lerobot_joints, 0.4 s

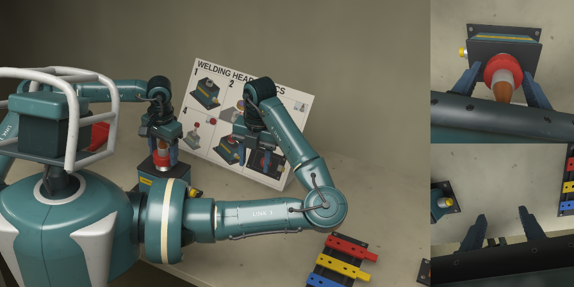R joints 16 98 19 119 -65 116 -124, 284 -397 220, 1 -1 -100, -35 -94 1, 54. L joints 113 -11 -95 71 -66 88 47, 388 -148 149, 0 -1 -100, 57 82 0, 67. Torso joints 312. Base. Camera -704 -343 999, 81 4 -59, 6 -100 2
{"right_j1.pos": 15.7, "right_j2.pos": 98.0, "right_j3.pos": 19.2, "right_j4.pos": 119.2, "right_j5.pos": -64.6, "right_j6.pos": 115.6, "right_j7.pos": -124.3, "right_grip.pos": 49, "left_j1.pos": 113.4, "left_j2.pos": -11.4, "left_j3.pos": -94.6, "left_j4.pos": 71.4, "left_j5.pos": -65.5, "left_j6.pos": 88.3, "left_j7.pos": 46.8, "left_grip.pos": 61, "t1.pos": 312.5, "forward.pos": 0.0, "left.pos": 0.0, "turn_left.pos": 0.0}

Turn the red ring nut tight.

{"right_j1.pos": 15.7, "right_j2.pos": 98.1, "right_j3.pos": 19.2, "right_j4.pos": 119.2, "right_j5.pos": -64.6, "right_j6.pos": 115.6, "right_j7.pos": -124.3, "right_grip.pos": 49, "left_j1.pos": 117.5, "left_j2.pos": -11.9, "left_j3.pos": -99.5, "left_j4.pos": 71.3, "left_j5.pos": -59.7, "left_j6.pos": 84.9, "left_j7.pos": 95.5, "left_grip.pos": 61, "t1.pos": 312.4, "forward.pos": -0.1, "left.pos": 0.0, "turn_left.pos": 0.0}
